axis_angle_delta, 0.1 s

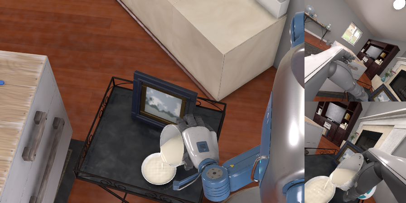R 380 -216 619, 27 -40 -88, 24 -85 46, 136, tips 20 -12 176, 30 152 175, 5 140 178, -18 138 173, -39 137 151. L 492 134 765, 15 -97 -17, -96 -10 -26, 136, tips 21 15 175, 30 -148 177, 6 -149 178, -18 -150 173, -40 -147 146. Camera 315 590 2186, 11 -52 -85, -99 -16 -3

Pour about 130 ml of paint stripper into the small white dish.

right position: 0.0 0.1 0.2; rotation: -0.60 0.80 -0.08 0.3; gripper: 12.2; thumb: 0.1 3.4 0.5; index: 0.0 -2.0 0.5; middle: 0.1 -1.2 0.0; ring: 0.0 -0.2 0.1; little: 0.0 0.2 -0.1
left position: 0.0 0.0 0.0; rotation: 0.39 -0.89 -0.23 0.1
